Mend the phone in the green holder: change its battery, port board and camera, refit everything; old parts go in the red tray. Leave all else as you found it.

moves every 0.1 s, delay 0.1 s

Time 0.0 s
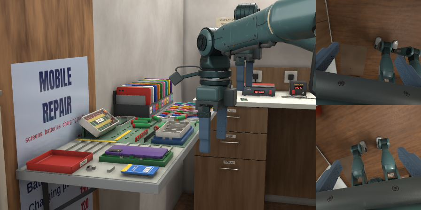C510 R566540542501600500541500591110e600494608 L531558454500600500542500591110e567492389

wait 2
L501500503502499499500
L503500506504497498500
L505500510506495498500e502499499
L507499514508492497500e503497499
L509498518511490495500e504499498
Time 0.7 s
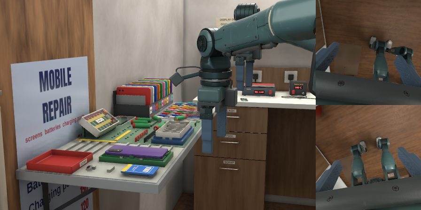C510 R566540542501600500541500591110e600494608 L532558458502600507536493593110e567492389

L510497522514487493500e505502496
L510494526516485492500e505502496
L509490530518482491500e506502495
L508486533520479489500e506502496
L507482534522477486500e507503495
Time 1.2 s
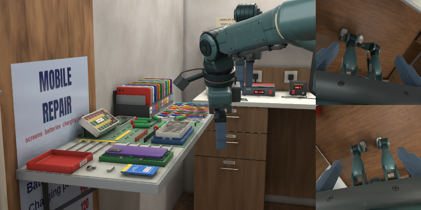C510 R566540542501600500541500591110e600494608 L537555471510593536506463593110e569492388

L504477535523474483500e507504495
L499471535524472481500e507505495
L493466534526469479500e508506494
L486462530527467476500e508506494
L479460524528466472500e507507494
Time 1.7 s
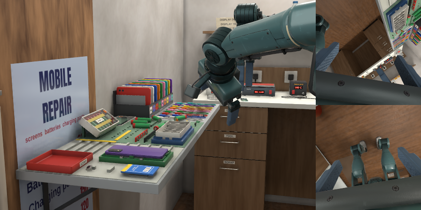C510 R566540542501600500541500591110e600494608 L537540489506563577447437556110e573494385

L471459516529464470500
L463460508529463467500
L458464500530463465500
L454471491530464464500
L452481482530464462500
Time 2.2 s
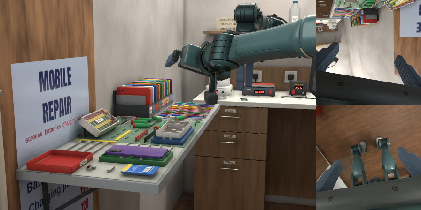C510 R566540542501600500541500591110e600494608 L518520494470521593406476475110e577498382

L452492476530464460500
L456505472528465459500e497518499
L462519471526467458500e494519501
L471532473524468456500e492518501
L482542476522469454500e489517503
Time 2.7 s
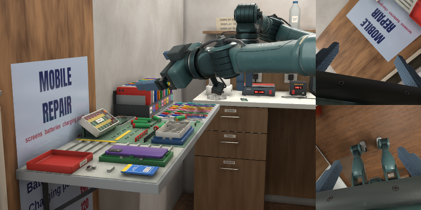C510 R566540542501600500541500591110e600494608 L495522480428518567455562435110e577507381

L494549478520470452500e488516504
L504552479519468450500e488514505
L513549479519466451500e489510505
L517539479518465456500
L518529479516465462500
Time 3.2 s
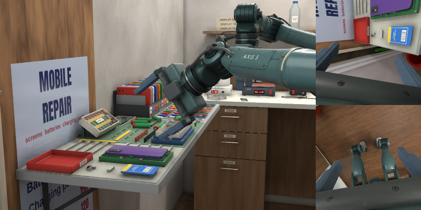C510 R565540542501600500541500591110e600494608 L496547468433563538555577469110e571514383

L517521479514464467500
L515516479511464472500
L514512480509466476500
L515508481508466478500e499500501
L516506483507467480500e499499500
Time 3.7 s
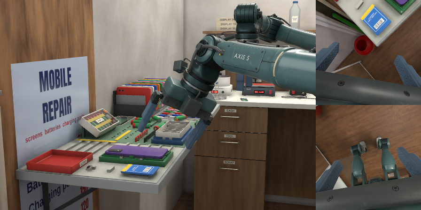C510 R566540542501600500541500591110e600494608 L505556457456588519587536534110e569516384

L516504484505469483500e499500500
L516503485504470484500e499501500
L515501486502472485500e498501501
L514500488501475486500e497501501
L514500490500477488500e498501500
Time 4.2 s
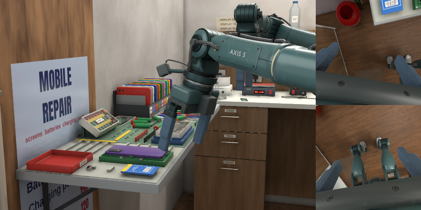C510 R566540542501600500541500591110e600494608 L514558449477597508561508579110e568516384

L514499490500479490500e499501500
L513498491499481491500e499500500
L511497492499483492500e498500500
L509498494499486493500e498500500
L508498495499488494500e499500500
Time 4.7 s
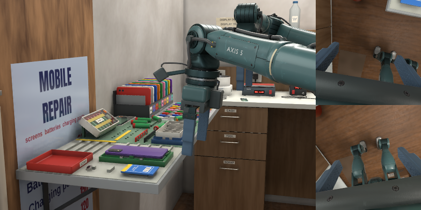C510 R566540542501600500541500591110e600494608 L520557444493600502530501595110e568516384

L506498496499491495500e499500500
L505499496499493497500e499500500
L503499498499496498500
L502499499499498499500e499500500
Le499499500
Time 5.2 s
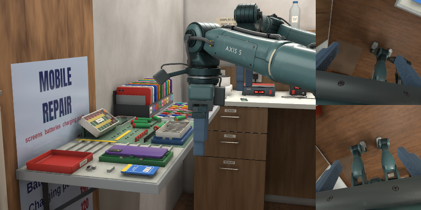C510 R566540542501600500541500591110e600494608 L523556443499600499517501599110e568516384

Le500499499
Le500500499
Le500500499
hold
hold
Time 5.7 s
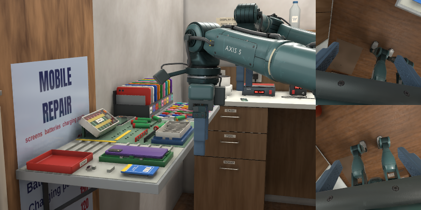C510 R566540542501600500541500591110e600494608 L523556443499600499516501599110e567516385

B502499499
B509494496
B520486492
B531478488
B539472485
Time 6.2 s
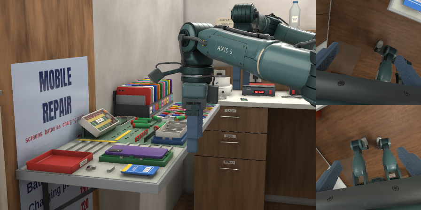C510 R563539549500600500542499591110e599494613 L519556450499600499518501598110e564516389

B544468483
B546467482
B546468482
B542470483
B536475486
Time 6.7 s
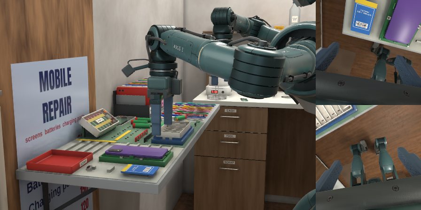C510 R552540580501600500548500588110e593494640 L502556484499600499524501597110e543516419

B527481489
B516488493
hold
hold
hold
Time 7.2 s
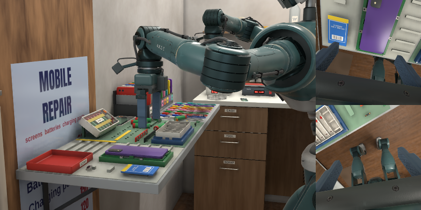C510 R548540593501600500550500586110e590494655 L495556499499600499527501596110e533516436

hold
hold
hold
hold
R504494506 L496505504500500500471
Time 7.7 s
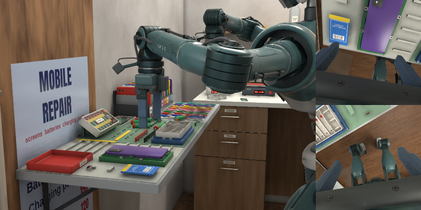C510 R548540593501600500550500586110e590494655 L495556498499600499527501596110e533516436

R508489513 L491512508
R515488525 L486520512
R521490535 L483525514
R525491540 L483528514
R526494542 L486528512501500500500
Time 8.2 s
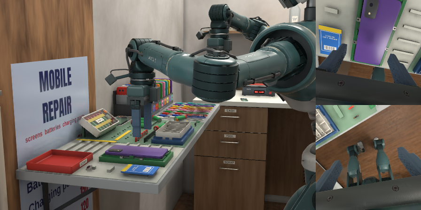C510 R555535605500600500550500586110e599494661 L489565503500600499527501596081e528521440

R526496542e546506520 L492522507
R527497542 L496515503
R527498543 L499508501
R526500542
R526500543 L500500500
